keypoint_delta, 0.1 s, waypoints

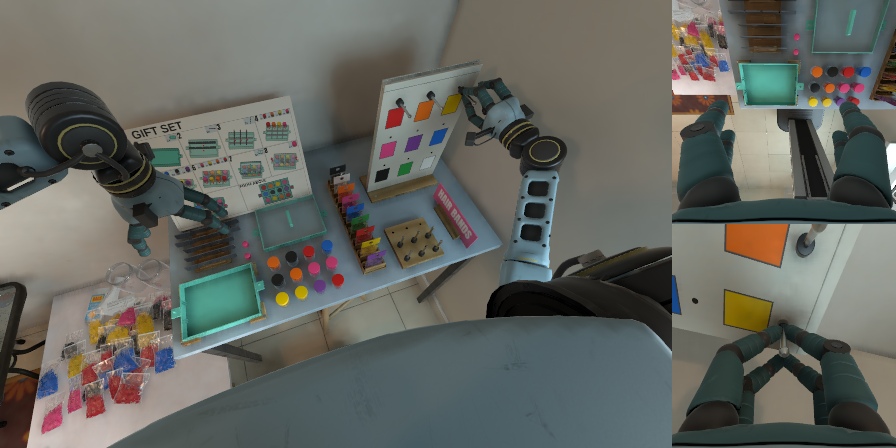R 317 382 569, -33 0 94, -25 -97 -8, 0, tips 19 -8 130, 19 7 131, -19 4 130, -19 -5 130. L -264 411 225, 0 100 0, 95 0 32, 112, tips 19 66 131, 19 -66 131, -19 -66 131, -19 66 131. Base. Camera 723, 0 87 50, 100 0 0

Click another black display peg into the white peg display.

R495499513500503499500503500t500520489i501470479m500472481r500527481 L500500500 B500500500
